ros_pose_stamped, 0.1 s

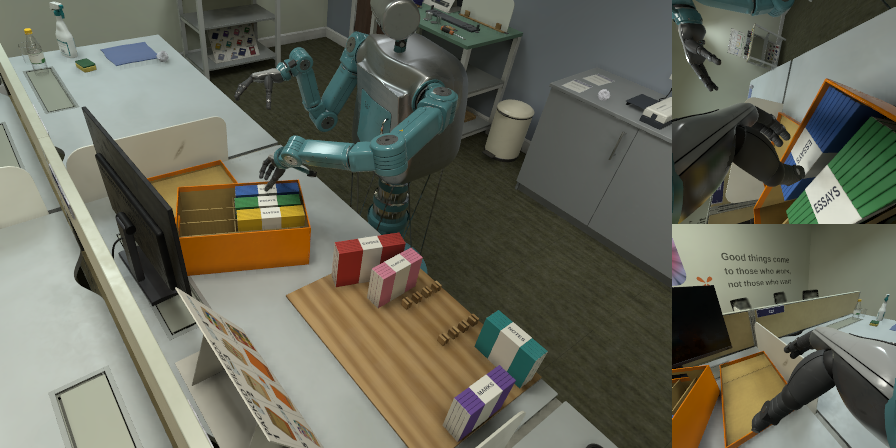R 495 -222 1062, 56 45 -70, 71 -69 12, 96, tips 15 -12 123, 21 106 124, 4 106 125. L 557 57 924, 44 -13 -89, 25 97 -2, 45, tips 16 -17 125, 22 -76 125, 4 -77 126. Base. Camera 995 1278 1862, -38 -66 -65, -89 45 7
right_pose: {position: {x: 0.4954, y: -0.2220, z: 1.0623}, orientation: {x: -0.838, y: -0.382, z: -0.377, w: 0.098}}
right_gripper: {position: 0.0960}
right_thumb: {thumb_x: 0.0150, thumb_y: -0.0121, thumb_z: 0.1231}
right_index: {index_x: 0.0212, index_y: 0.1057, index_z: 0.1242}
right_middle: {middle_x: 0.0041, middle_y: 0.1064, middle_z: 0.1253}
left_pose: {position: {x: 0.5566, y: 0.0572, z: 0.9243}, orientation: {x: 0.119, y: 0.964, z: -0.041, w: 0.233}}
left_gripper: {position: 0.0445}
left_thumb: {thumb_x: 0.0160, thumb_y: -0.0171, thumb_z: 0.1246}
left_index: {index_x: 0.0219, index_y: -0.0764, index_z: 0.1253}
left_middle: {middle_x: 0.0042, middle_y: -0.0768, middle_z: 0.1256}
base: {forward: 0.0000, left: 0.0000, turn_left: 0.000}

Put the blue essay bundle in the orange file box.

right_pose: {position: {x: 0.4952, y: -0.2220, z: 1.0624}, orientation: {x: -0.838, y: -0.382, z: -0.377, w: 0.098}}
right_thumb: {thumb_x: 0.0150, thumb_y: -0.0120, thumb_z: 0.1231}
right_index: {index_x: 0.0212, index_y: 0.1056, index_z: 0.1243}
right_middle: {middle_x: 0.0040, middle_y: 0.1063, middle_z: 0.1253}
left_pose: {position: {x: 0.5549, y: 0.0587, z: 0.9230}, orientation: {x: 0.119, y: 0.965, z: -0.039, w: 0.231}}
left_gripper: {position: 0.0508}
left_thumb: {thumb_x: 0.0151, thumb_y: -0.0124, thumb_z: 0.1246}
left_index: {index_x: 0.0220, index_y: -0.0812, index_z: 0.1254}
left_middle: {middle_x: 0.0042, middle_y: -0.0820, middle_z: 0.1256}
base: {forward: -0.0001, left: 0.0000, turn_left: 0.000}
